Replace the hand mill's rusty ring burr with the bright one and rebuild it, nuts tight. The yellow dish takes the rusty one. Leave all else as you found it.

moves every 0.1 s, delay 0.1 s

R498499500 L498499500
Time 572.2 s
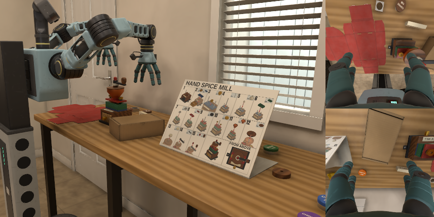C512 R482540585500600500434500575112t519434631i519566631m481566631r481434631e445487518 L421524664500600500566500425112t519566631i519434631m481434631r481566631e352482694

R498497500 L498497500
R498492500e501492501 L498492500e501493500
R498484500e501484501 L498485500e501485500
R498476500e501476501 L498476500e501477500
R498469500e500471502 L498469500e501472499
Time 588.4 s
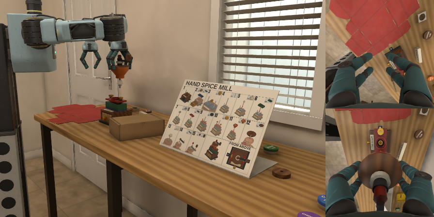C512 R450525611500600500575500566076t519455631i519547631m481547631r481455631e452484533 L403528652500600500600500499030t519523631i519477631m481477631r481523631e346472701

R544499441 L517515491501568499500
R544499441 L517515491502569499500
R544500440 L518515491502569499500e526493496
R541500443 L518515491502569500500e527493495
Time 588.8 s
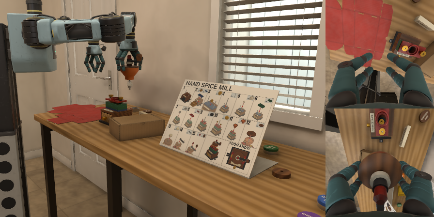C512 R464525593500600501575500566076t519455631i519547631m481547631r481455631e453485516 L409533649501600502573500432030t519523631i519477631m481477631r481523631e354470700

R537499449 L518515491502569500500e527494494
R529499459 L518515491502569500500
R520498471 L517515491502569500500
R512499482 L517515492503569501500
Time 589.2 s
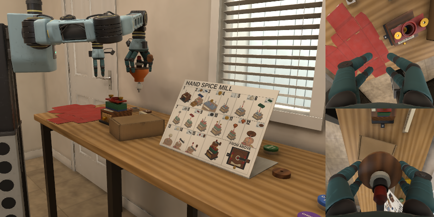C512 R475526577500600500575500566076t519455631i519547631m481547631r481455631e451486505 L415538646502600503506503400030t519523631i519477631m481477631r481523631e362469698

L517515492503569501500e526500493
R502498496 L517515492503569501500e525500492
L517515492503569501500e524500491
L518515492503569502500
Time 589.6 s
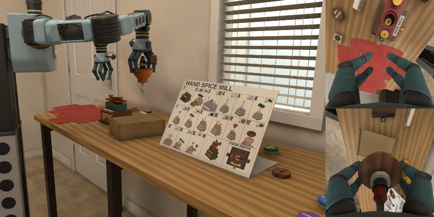C512 R478526574500600500575500566076t519455631i519547631m481547631r481455631e451486504 L421544644503600504436505424030t519523631i519477631m481477631r481523631e370469696

L518515492503569502500
L518515492503569502500
L517515492503569502500e522505491
L517514492504567502500e522504490
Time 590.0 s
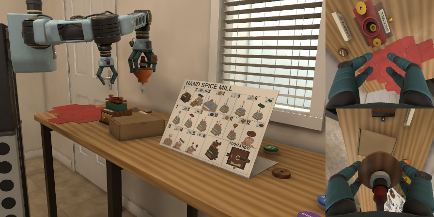C512 R478526574500600500575500566076t519455631i519547631m481547631r481455631e451486504 L427549641504600505401504489030t519523631i519477631m481477631r481523631e378471693

L516514492504564502500e521503489
L513512493503554502500
L510509495502541502500
R498498500 L506505497502527501500
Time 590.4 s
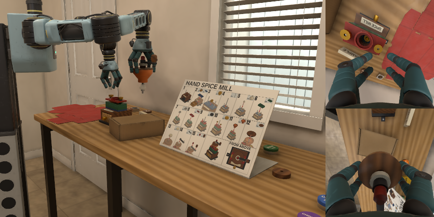C512 R478526574500600500575500566076t519455631i519547631m481547631r481455631e451486504 L433553639505600506415501553030t519523631i519477631m481477631r481523631e383472690

L502502498501514500500
Ri501456491m501456491r501541491
Ri501456491m501456491r501541491
Ri501456491m501456491r501541491
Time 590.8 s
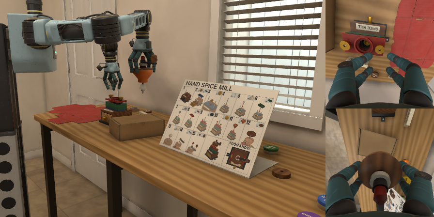C512 R478526574500600500575500566076t519455631i519547631m481547631r481455631e451486504 L434554638505600506426500567030t519523631i519477631m481477631r481523631e384472689

Ri501456491m501456491r501541492
Ri501456491m501456491r501541492
Ri501456491m501456491r501541492
R498498500i501456491m501456491r501541491
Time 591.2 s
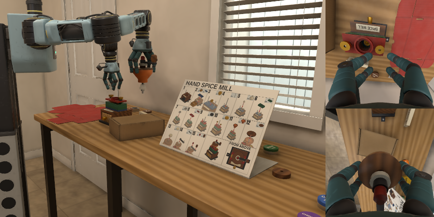C512 R478526574500600500575500566076t519455631i519547631m481547631r481455631e451486504 L434554638505600506426500567030t519523631i519477631m481477631r481523631e384472689

R498498501i501456491m501456491r501541491
Ri501456491m501456491r501541492
Ri502456491m502456491r502541492
Ri502456491m502456491r502541492
Ri502456491m502456491r502541491
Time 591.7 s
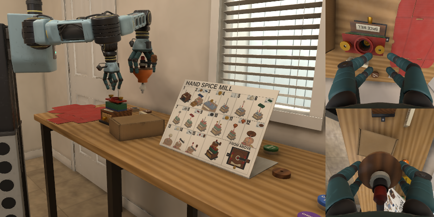C512 R478526574500600500575500566076t519455631i519547631m481547631r481455631e451486504 L434554638505600506426500567030t519523631i519477631m481477631r481523631e384472689

Ri502456491m502456491r502541491
Ri502456491m502456491r502541492
Ri502456491m502456491r502541492 L499501500
Ri502456491m502456491r502541492 L499505500
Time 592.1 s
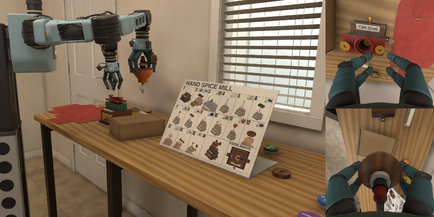C512 R478526574500600500575500566076t519455631i519547631m481547631r481455631e451486504 L434554638505600506426500567030t519523631i519477631m481477631r481523631e384472689

Ri502456491m502456491r502541491 L499510501
Ri502456491m502456491r502541491 L499517501
Ri502456491m502456491r502541492 L499521500
Ri502456491m502456491r502541492 L499520500
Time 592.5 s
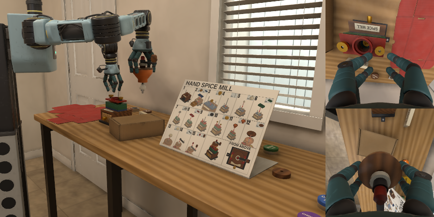C512 R478526574500600500575500566076t519455631i519547631m481547631r481455631e451486504 L434559638505600506426500567030t519523631i519477631m481477631r481523631e386474689

Ri502456491m502456491r502541492 L499516500
Ri502456491m502456491r502541492
Ri502456491m502456491r502541492
Ri502456491m502456491r502541492
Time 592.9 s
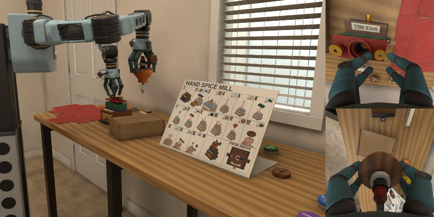C512 R478526574500600500575500566076t519455631i519547631m481547631r481455631e451486504 L434563638505600506426500567030t519523631i519477631m481477631r481523631e387476689

Ri502456491m502456491r502541492
Ri502456491m502456491r502541492
Ri502456491m502456491r502541492 Lt500498500i500503500m500503500r500498500
Ri502456491m502456491r502541492 L498500500500499500500t500495500i500505500m500505500r500496500
Ri502456491m502456491r502541492 L498500500500496500500i500505500m500505500
Ri502456491m502456491r502541492 L496500502500479500500t500495500i500505500m500505500r500496500
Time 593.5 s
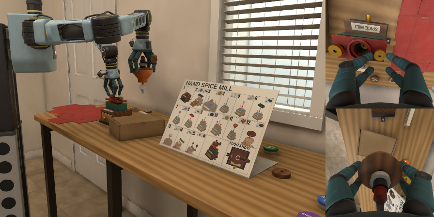C512 R478526574500600500575500566076t519455631i519547631m481547631r481455631e451486504 L434563638505600506425500566024t519520631i519480631m481480631r481520631e387476689

Ri502456491m502456491r502541492 L492500503500455500500t500499500i500502500m500502500r500499500e501498499
Ri502456491m502456491r502541492 L490500504500436500500t500494498i500509497m500508497r500493498
Ri502456491m502456491r502541492 L488500502500425500500t500490496i500516494m500514494r500486495
Rt499528497i502456491m502456491r502541492 L487500500501421500500t500488495i500520492m500518492r500482493
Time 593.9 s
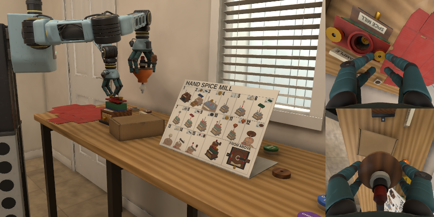C512 R478526574500600500575500566076t519455631i519547631m481547631r481455631e451486504 L432563639501600508401500516020t519518631i519482631m481487629r481514629e387476689

Ri502456491m502456491r502541492 L487499498501420500500m500513494e501501500
Ri502456491m502456491r502541491 L488499495501419500500t500487495i500520492m500509496r500491496e502501499
Ri502456491m502456491r502541491 L489499493500419500500r500493497e501499499
Ri502456491m502456491r502541491 L491499491500419500500m500507497
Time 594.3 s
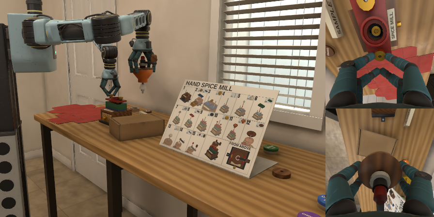C512 R478526574500600500575500566076t519455631i519547631m481547631r481455631e451486504 L428563638494600506425500434019t518517630i519483631m481495626r481507627e387476689

Ri502456491m502456491r503541492 L493499490500420500500
Ri503456491m503456491r503541492 L495499489500420500500
Ri503456491m503456491r503541492 L498499488500419500500
Ri503456491m503456491r503541491 L501499488500419500500e501500499
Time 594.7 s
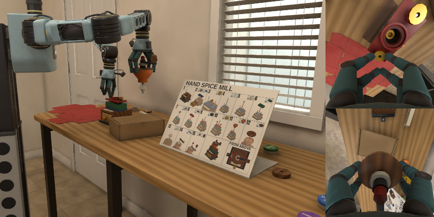C512 R478526574500600500575500566076t519455631i519547631m481547631r481455631e451486504 L427563635491600500504500400018t518517630i519483631m481495626r481507627e387477689

Ri503456491m503456491r503541491 L503499489500419500500e501498499
Ri503456491m503456491r503541492 L505499490500419500500e501498499
Ri503456491m503456491r503541492 L507499492500419500500e501498499
Ri503456491m503456491r503541492 L509499494500420500500e501498499
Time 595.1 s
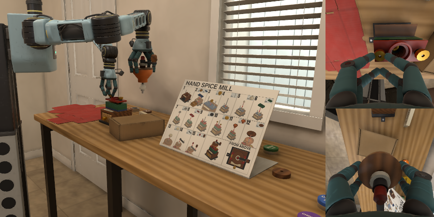C512 R478526574500600500575500566076t519455631i519547631m481547631r481455631e451486504 L428563631495600493580500440018t518517630i519483631m481495626r481507627e387476689

Ri503456491m503456491r503541491 L510499496500420500500e502498498
Ri503456491m503456491r503541491 L510499499500420500500e502496497
Ri503456491m503456491r503541492 L510499502500419500500
Ri503456491m503456491r503541492 L510499504500419500500
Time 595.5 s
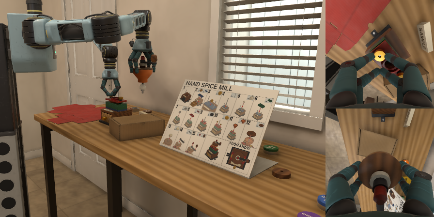C512 R478526574500600500575500566076t519455631i519547631m481547631r481455631e451486504 L432563631501600492597500523018t518517630i519483631m481495626r481507627e387475688

Ri503456491m503456491r503541492 L509499506500419500500
Ri503456491m503456491r503541491 L507500508501419500500
Ri503456491m503456491r503541491 L505499510501419500500e503496497
Ri503456491m503456491r503541492 L502499511501419500500e502496498
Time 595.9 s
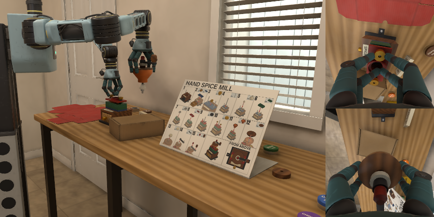C512 R478526574500600500575500566076t519455631i519547631m481547631r481455631e451486504 L435563633507600496544500590018t518517630i519483631m481495626r481507627e387474688

Ri503456491m503456491r503541492 L500499512500420499500e501496498
Ri503456491m503456491r503541492 L498499509500437499500
Ri503456491m503456491r503541492 L498499506500461499500
Ri503456491m503457491r503541492
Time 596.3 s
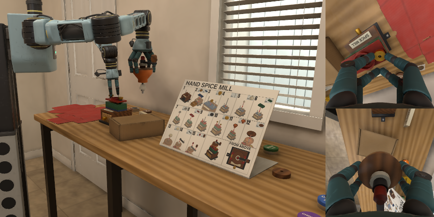C512 R478526574500600500575500566076t519455631i519547631m481547631r481455631e451486504 L435563636508600502473500596018t518517630i519483631m481495626r481507627e387473688

Ri503456491m503457491r503541492
Ri503456491m503456491r503541492
Ri503456491m503456491r503541492
Ri503456491m503456491r503541492 Lt500492497i500514495m500504498r500495498
Ri503456491m503457491r503541492 L499500500500502500500t500498500i500503499m500501500r500499500
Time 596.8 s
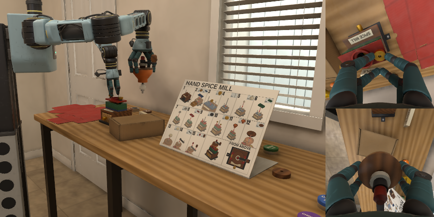C512 R478526574500600500575500566076t519455631i519547631m481547631r481455631e451486504 L435563636508600503468500595019t518517630i519482631m481495626r481507627e387473688

Ri503456491m503457491r503541492 L500500498500511500500t500502500i500498500m500498500r500502500
Ri503456491m503457491r503541492 L500500495500534500500t500504500i500496500m500496500r500504500
Ri503456491m503456491r503541492 L499500491500556500500t500504500i500496500m500496500r500504500
Ri503456491m503456491r503541492 L498499489500572500500t500503500e501502500
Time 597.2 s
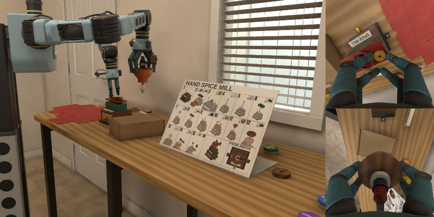C512 R478526574500600500575500566076t519455631i519547631m481547631r481455631e451486504 L436563635508600500495500600026t519521630i519479631m481492627r481510627e387474688

Ri503456491m503457491r503541492 L495499488500578500500t500501500m500492502r500507502e501501500
Ri503456491m503457491r503541492 L493499489500581500500t500501500m500490503r500509503e501502500
Ri503456491m503457491r503541492 L490500490500582500500m500489503r500509503e500504501
Ri503456491m503457491r503541492 L489500493500582500500m500492503r500507502e500505501
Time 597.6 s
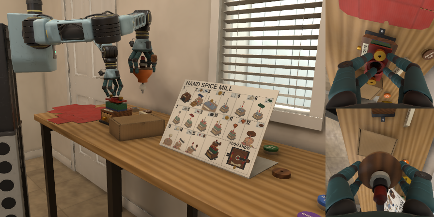C512 R478526574500600500575500566076t519455631i519547631m481547631r481455631e451486504 L434563632505600494573500568029t519522631i519477631m481483629r481518630e387474688

Ri503456491m503457491r503541492 L488500495500582500500m500494502r500505501e500504501
Ri503456491m503457491r503541492 L487499498499582500500e499505502
Ri503456491m503457491r503541492 L487499500499582500500e499504502
Ri503456491m503457491r503541492 L487499502499582500500e500504501
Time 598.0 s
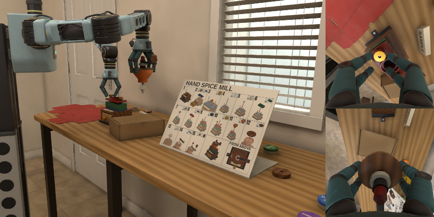C512 R478526574500600500575500566076t519455631i519547631m481547631r481455631e451486504 L430563631498600492599500485029t519523631i519477631m481478631r481522631e387476689

Ri503456491m503457491r503541492 L488499505500582500500e500503501
Ri503456491m503457491r503541492 L489499507500582500500e500503501
Ri503456491m503457491r503541492 L491499509500582500500e500503501
Ri503456491m503457491r503541492 L493500511500582500500e501500499
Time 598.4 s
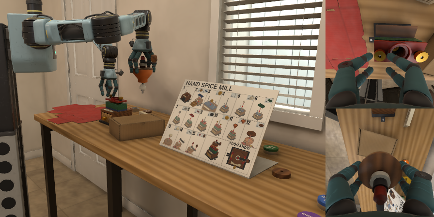C512 R478526574500600500575500566076t519455631i519547631m481547631r481455631e451486504 L427563633493600496550500414029t519523631i519477631m481477631r481522631e387476689

Ri503456491m503457491r504541492 L496500512500581500500
Ri504456491m504457491r504541492 L499500512500581500500
Ri504456491m504457491r504541492 L502499511500582500500
Ri504456491m504457491r504541492 L504499510500582500500e502498498
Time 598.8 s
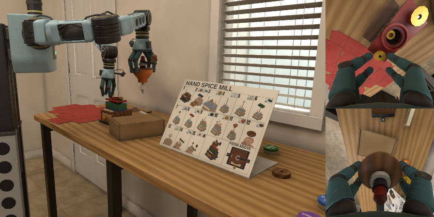C512 R478526574500600500575500566076t519455631i519547631m481547631r481455631e451486504 L427563637492600503464500407029t519523631i519477631m481477631r481522631e387477689

Ri504456491m504457491r504541492 L506499509500582500500
Rt499528497i504456491m504457491r504541492 L508499507500582500500
Ri504456491m504457491r504541492 L510500505500582500500
Ri504456491m504457491r504541492 L511500503500582500500e502498498
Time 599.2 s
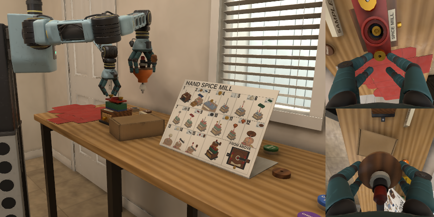C512 R478526574500600500575500566076t519455631i519547631m481547631r481455631e451486504 L430563639497600508405500470029t519523631i519477631m481477631r481522631e387476689

Ri504456491m504457491r504541492 L511500500500582500500
Ri504456491m504457491r504541492 L510499497500582500500
Ri504456491m504457491r504541492 L508499495500574500500
Ri504456491m504457491r504541492 L505499495500552499500
